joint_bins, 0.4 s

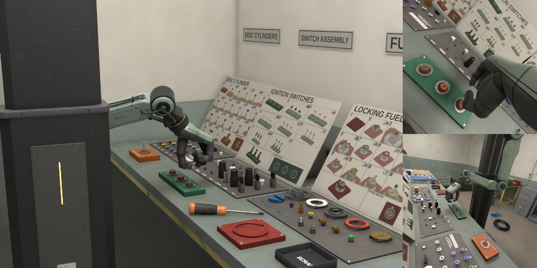R joints 109 -8 113 22 -75 -38, 32 -414 884, 0 0 -100, 32 -95 0, 5, tips 22 39 129, 24 74 131, 7 52 90, -14 49 80. Torso joints 757. Base. Camera -1456 63 1347, 92 -31 -22, -32 -95 -1

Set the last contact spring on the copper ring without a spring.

123 151 109 149 103 85 12 128 128 128 128 128 128 128 128 128 128 128 128 128 128 128 128
